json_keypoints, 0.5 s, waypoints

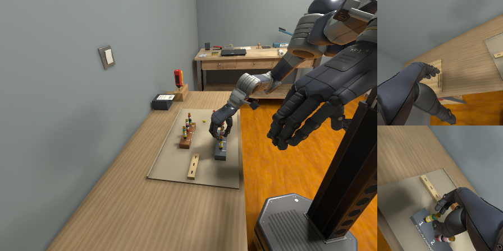R 468 -152 924, 0 0 -100, 100 10 0, 20, tips 15 29 124, 24 65 125, 7 64 126, -10 41 66, -21 40 59. L 442 229 1207, 0 0 -100, -100 0 0, 96, tips 15 12 123, 21 -106 124, 4 -106 125, -13 -107 122, -28 -104 102. Base. Camera 669 457 1402, -9 -83 -55, -98 15 -8
{"right": {"points": [468.8, -152.3, 1044.0, 448.5, -154.3, 924.1, 488.2, -150.5, 923.9], "thumb": [14.8, 29.3, 123.9], "index": [23.6, 64.6, 125.5], "middle": [6.5, 64.0, 125.6], "ring": [-10.0, 40.7, 65.5], "little": [-21.1, 39.6, 59.4]}, "left": {"points": [441.9, 229.2, 1326.7, 383.7, 229.3, 1206.8, 499.7, 229.3, 1206.6], "thumb": [15.1, 12.0, 123.1], "index": [21.1, -105.7, 124.2], "middle": [4.0, -106.2, 125.3], "ring": [-12.5, -106.9, 121.5], "little": [-28.1, -104.4, 102.2]}, "base": [0.0, 0.0, 0.000]}

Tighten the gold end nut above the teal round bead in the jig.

{"right": {"points": [469.7, -155.1, 1044.4, 460.9, -173.0, 924.4, 479.6, -137.7, 924.4], "thumb": [14.8, 29.4, 123.9], "index": [23.6, 64.5, 125.5], "middle": [6.5, 63.8, 125.6], "ring": [-10.0, 40.7, 65.7], "little": [-20.8, 39.5, 59.3]}, "left": {"points": [443.0, 229.1, 1326.7, 384.6, 229.4, 1206.9, 500.6, 229.3, 1206.5]}}
